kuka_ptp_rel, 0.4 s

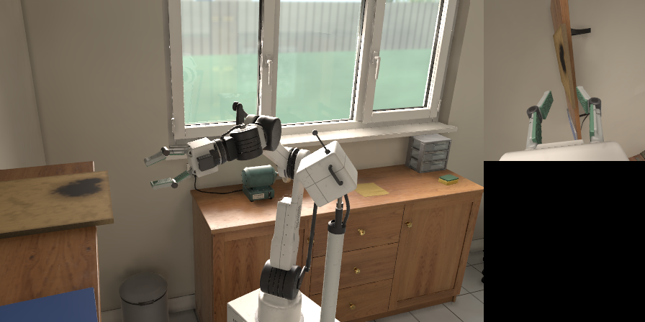R joints -31 -12 59 -74 44 -11, 580 133 1405, 96 -21 -19, -18 4 -98, 50. Torso joints 24. Base. Camera 978 1045 1808, -55 -76 -36, -81 58 1

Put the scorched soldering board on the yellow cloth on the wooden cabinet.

PTP_REL {A1 1.06, A2 0.17, A3 5.89, A4 -7.58, A5 0.48, A6 5.25}
